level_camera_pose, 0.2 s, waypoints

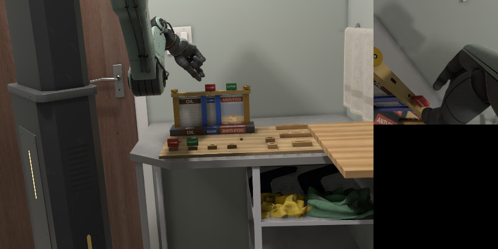R 36 200 1692, 58 82 -5, 25 -11 96, 22, tips 20 27 148, 20 85 150, 8 52 90, -13 48 80. Base. Camera 444, -2 23 97, 100 7 0
R509550673558582495525489596022t500500500i500500500m500500500r500500500 B500500500

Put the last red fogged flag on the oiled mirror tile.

R501551665558581496523489597023
